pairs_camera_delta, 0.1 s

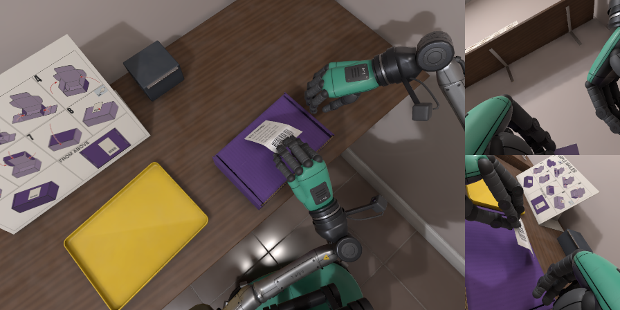R 201 -108 605, -15 29 95, -99 -6 -13, 13, tips 15 33 124, 21 61 125, 4 61 126, -13 61 122, -28 63 110. L 124 -25 554, -41 -70 59, 26 53 81, 0, tips 15 -39 124, 22 -49 125, 4 -51 124, -12 -48 121, -27 -49 109. Base. Camera 1449, -3 -31 -95

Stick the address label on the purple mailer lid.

R: position x=+0 y=+0 z=+0 grip=+1 thumb thumb_x=+0 thumb_y=+0 thumb_z=+0 index index_x=+0 index_y=+0 index_z=+0 middle middle_x=+0 middle_y=+0 middle_z=-1 ring ring_x=+0 ring_y=+0 ring_z=+0 little little_x=+0 little_y=+0 little_z=+0 | L: position x=+4 y=+4 z=+1 rotation rx=+0.0 ry=-0.1 rz=+0.0 thumb thumb_x=+2 thumb_y=-15 thumb_z=-6 index index_x=-1 index_y=+10 index_z=-4 middle middle_x=+0 middle_y=+4 middle_z=-2 ring ring_x=+0 ring_y=-1 ring_z=+0 little little_x=+0 little_y=+0 little_z=+0 | base forward=+0 left=+0 turn_left=+0.0
